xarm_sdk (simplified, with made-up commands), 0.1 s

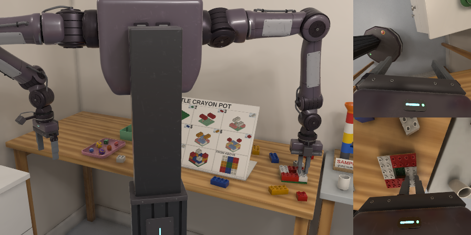R 104 -596 44, 0 0 -100, -33 -95 0, 13. L 232 369 133, 0 0 -100, 82 57 0, 110. Base. Camera -1033 104 663, 94 -16 -31, -17 -99 1
right.set_servo_cartesian([104.5, -596.1, 43.7, 179.9, 0.0, -19.0])
right.set_gripper_position(104)
left.set_servo_cartesian([231.9, 368.9, 133.0, -179.9, -0.2, 124.8])
left.set_gripper_position(850)
base.move(0.0, 0.0, 0.0)

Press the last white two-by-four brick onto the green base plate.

right.set_servo_cartesian([105.1, -594.0, 33.8, 180.3, 0.2, -19.0])
right.set_gripper_position(103)
left.set_servo_cartesian([232.0, 367.8, 133.5, -180.0, -0.3, 124.8])
base.move(0.0, 0.1, 0.0)
